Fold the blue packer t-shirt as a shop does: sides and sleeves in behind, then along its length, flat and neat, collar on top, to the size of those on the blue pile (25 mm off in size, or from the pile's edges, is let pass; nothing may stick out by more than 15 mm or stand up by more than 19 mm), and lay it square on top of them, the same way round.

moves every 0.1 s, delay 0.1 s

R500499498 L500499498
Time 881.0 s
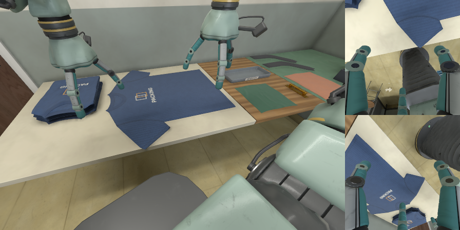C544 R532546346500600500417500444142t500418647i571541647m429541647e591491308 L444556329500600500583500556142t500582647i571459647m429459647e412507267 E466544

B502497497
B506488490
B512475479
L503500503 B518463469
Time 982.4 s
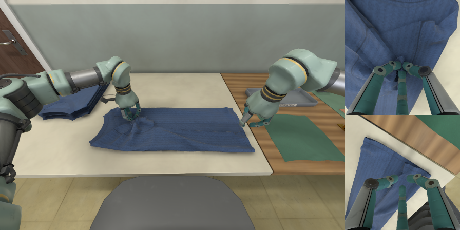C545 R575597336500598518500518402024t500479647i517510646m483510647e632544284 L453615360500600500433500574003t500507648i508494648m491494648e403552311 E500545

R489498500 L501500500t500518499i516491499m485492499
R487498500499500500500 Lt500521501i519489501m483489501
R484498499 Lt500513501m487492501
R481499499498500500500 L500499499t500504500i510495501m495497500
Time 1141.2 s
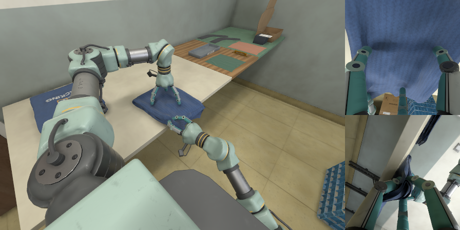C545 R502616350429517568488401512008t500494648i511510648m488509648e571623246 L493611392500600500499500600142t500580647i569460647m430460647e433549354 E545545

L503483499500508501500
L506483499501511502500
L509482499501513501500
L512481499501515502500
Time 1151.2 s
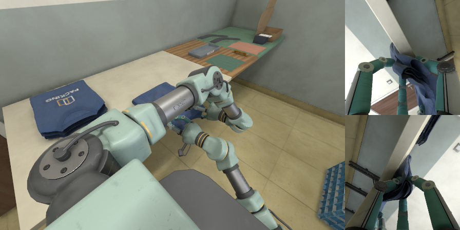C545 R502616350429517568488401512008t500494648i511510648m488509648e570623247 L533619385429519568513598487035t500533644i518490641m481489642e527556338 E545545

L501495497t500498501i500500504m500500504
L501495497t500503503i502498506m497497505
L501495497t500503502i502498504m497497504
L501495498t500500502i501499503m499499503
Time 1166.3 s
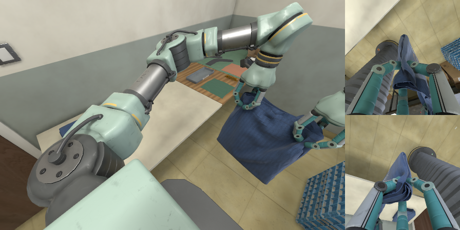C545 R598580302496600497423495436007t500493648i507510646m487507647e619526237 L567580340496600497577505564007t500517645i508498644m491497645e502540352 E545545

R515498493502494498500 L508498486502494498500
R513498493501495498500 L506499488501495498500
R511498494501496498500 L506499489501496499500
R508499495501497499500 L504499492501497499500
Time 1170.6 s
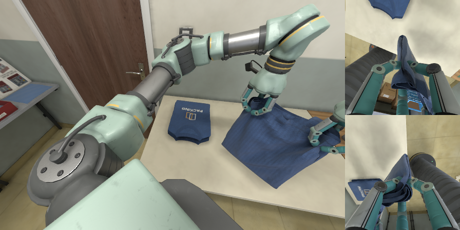C545 R606579299500600499430500428006t500493648i504511645m486506647e621525228 L571580334500600500570500571007t500517645i508499644m492496645e508541350 E545545

B503501525
B502500515
B501500506
hold
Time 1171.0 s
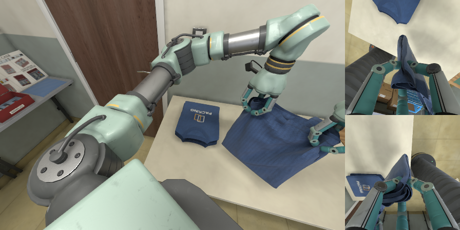C545 R606579299500600499430500428006t500493648i504511645m486506647e622525230 L571580334500600500570500571007t500517645i508499644m492496645e507541350 E545545

hold
hold
hold
hold
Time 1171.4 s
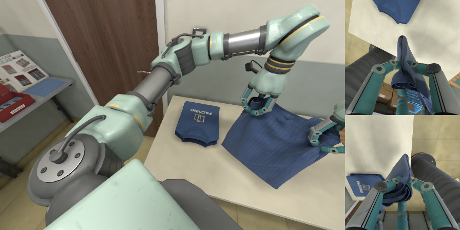C545 R606579299500600500430500429006t500493648i504511645m486506647e621525231 L571580334500600500570500571007t500517645i508499644m492496645e506542350 E545545

hold
E489499
E463500
E428500
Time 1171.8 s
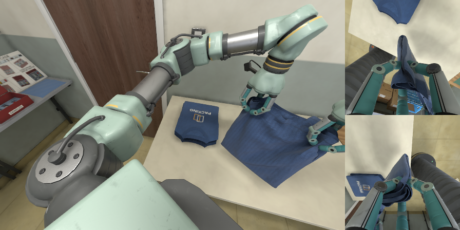C545 R605580301500600500431500427006t500493648i504511645m486506647e622525233 L569580335500600500569500573007t500517645i508499644m492496645e504541350 E544545

E396500
E376500
E373500
E389500
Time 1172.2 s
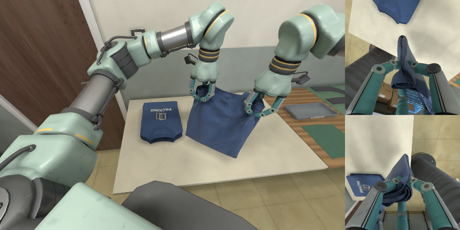C545 R559579341500600500474500404006t500493648i504511645m486506647e606525288 L512580354500600500527500596007t500517645i508499644m492496645e447541337 E516545

E420500
hold
hold
hold
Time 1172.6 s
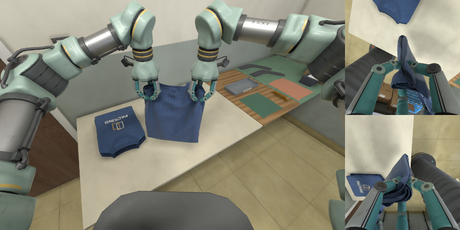C545 R527579352500600500500500400006t500493648i504511645m486506647e586525313 L478580352500600500500500600007t500517645i508499644m492496645e420541318 E500545

hold
hold
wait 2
B501500503
B503500513
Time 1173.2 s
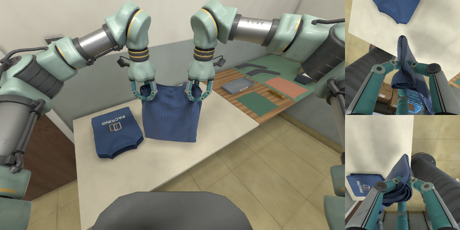C545 R526579352500600500501500400006t500493648i504511645m486506647e585525314 L477580351500600500499500600007t500517645i508499644m492496645e419541317 E500545

B507500528
B511499543
B514499556
B516500565
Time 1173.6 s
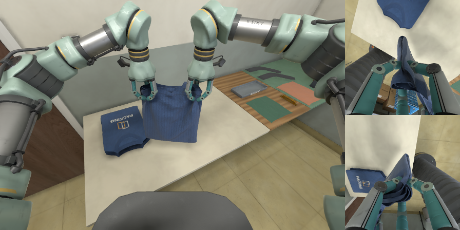C545 R526579352500600500501500400006t500493648i504511645m486506647e586525313 L477580352500600500499500600007t500517645i508499644m492496645e421542319 E500545

B518500572
B519500575
B519500576
B518500572
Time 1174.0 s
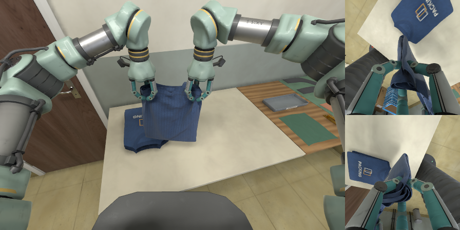C545 R526580352500600500501500400006t500493648i504511645m486506647e587525310 L477580351500600500499500600007t500517645i509499644m492496645e422541318 E500545

B517499566
B514499556
B511500544
B508500530
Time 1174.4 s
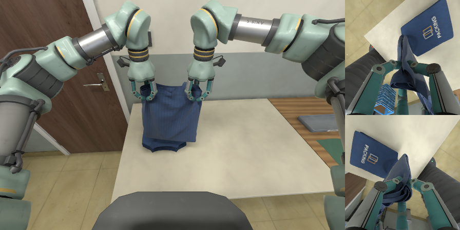C545 R526579351500600500501500400006t500493648i503511645m486506647e587525311 L477580351500600500499500600007t500517645i509499644m492496645e421541317 E500545

Ri485483487 B504500516
hold
hold
hold
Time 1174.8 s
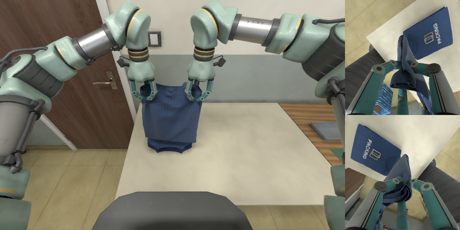C545 R526579351500600500501500400006t500493648i503511645m486505647e586525314 L477580351500600500499500600007t500517645i509499644m492496645e419541316 E500545

hold
hold
hold
hold
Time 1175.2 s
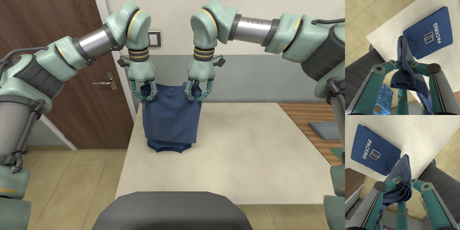C545 R526579352500600500501500400006t500493648i503511645m486505647e585525314 L477580352500600500499500600007t500517645i509499644m492496645e419541317 E500545

hold
hold
hold
hold
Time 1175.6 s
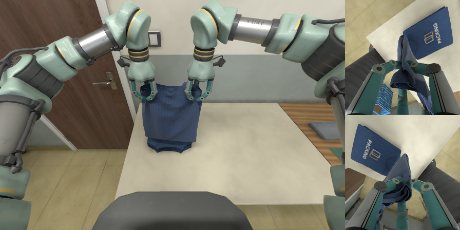C545 R526579352500600500501500400006t500493648i503511645m486505647e585525314 L477580351500600500499500600007t500517645i509499644m492496645e419541317 E500545

hold
hold
hold
hold
hold
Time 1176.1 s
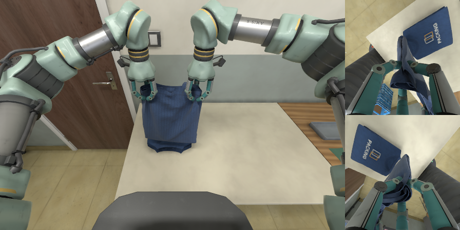C545 R526579352500600500501500400006t500493648i503511645m486505647e585525314 L477580351500600500499500600007t500517645i509499644m492496645e419541317 E500545

hold
hold
hold
R500500501502500500500 L500499501502500500500
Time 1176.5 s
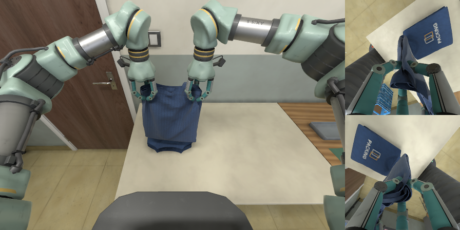C545 R526579352500600500501500400006t500493648i503511645m486505647e585525314 L477580351500600500499500600007t500517645i509499644m492496645e419541317 E500545

R500500504503500500500 L500499504503500500500
R500501507506500500500 L499500507506500500500
R500501510507500500500 L499501510507500500500
R499502514510500500500 L499502514510500500500
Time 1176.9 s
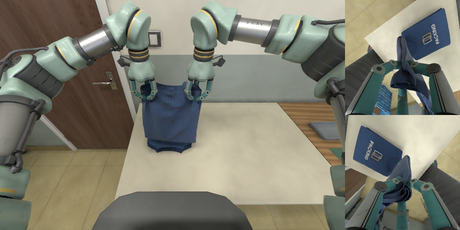C545 R526580353500600503501503400006t500493648i503511645m486505647e585525314 L477580353500600503499497600007t500517645i509499644m492496645e419542317 E500545

R499502518511500501500 L499502518511500500500
R499503521513500501500 L499503521513500499500
R499504522514500500500 L499503522514500499500e498504500
R499504522515500500500 L499504522515500500500
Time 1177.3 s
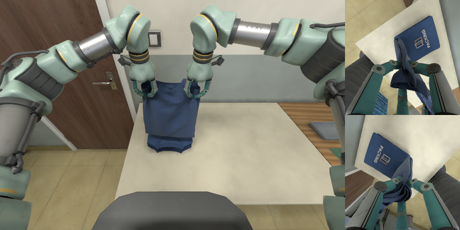C545 R525581360500599516501516401006t500493648i503511645m486505647e586527314 L476581360500599516499484599007t500517645i509499644m492496645e418544317 E500545

R499504522515500500500 L499503522515500500500
R499503522515500500500 L499504523515500500500e498507500
R499504523515500500500 L499504523515500500500t500486493e498506500
R499504523515500500500 L499504523515500500500e497502499
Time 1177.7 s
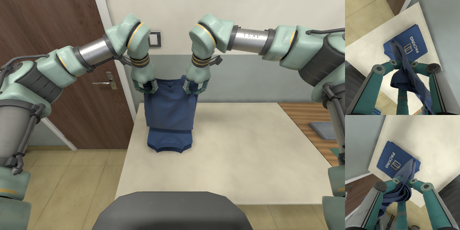C545 R525583369500594533501533406006t500493648i503511645m486505647e587529315 L476583369500594533499467594007t500517645i509499644m492496645e417545317 E500545

R499504523514500500500 L499504523514500500500e497502499
R499504522514500500500 L499504522514500500500e497502499
R499503520513500500500 L499503520513500500500e497502499
R499503517512500500500 L499502517512500500500e499503500
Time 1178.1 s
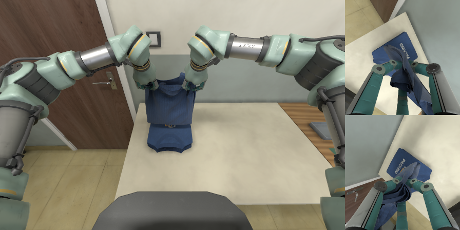C545 R525585379500587549501549413006t500493648i503511645m486505647e587532316 L476585378500587549500451587007t500517645i509499644m492496645e415545316 E500545

R500502514510500501500 L499502514510500500500e500501500
R500501510508500501500 L499501511508500500500e500501500
R500501507506500500500 L499500508506500500500e500501500
R500499504 L500499504e502502501
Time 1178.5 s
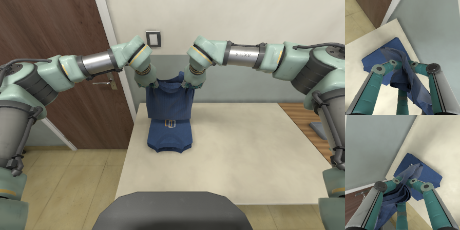C545 R524586385499581559501559419006t500493648i503510645m486505647e587536316 L475586385500580559500441580007t500517645i508499644m492496645e414545316 E500545

R500499501 Le502502501
hold
hold
hold
